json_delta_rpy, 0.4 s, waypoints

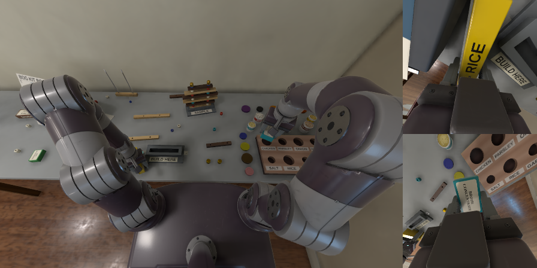R 344 -287 221, 9 -3 -100, -47 -88 -2, 49. L 256 305 24, -8 -4 -100, 49 -87 0, 47. Base. Head 0 57. Camera 11 0 719, 54 0 -84, 0 -100 0

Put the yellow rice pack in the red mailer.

{"right": {"position": {"x": 0.1, "y": -0.1, "z": 0.3}, "rotation": {"roll": 0.0, "pitch": -0.1, "yaw": 0.0}, "grip": 0.50}, "left": {"position": {"x": 19.7, "y": 14.2, "z": 4.9}, "rotation": {"roll": 1.0, "pitch": -2.0, "yaw": 1.0}}, "base": {"forward": 0.1, "left": 0.0, "turn_left": 0.0}}
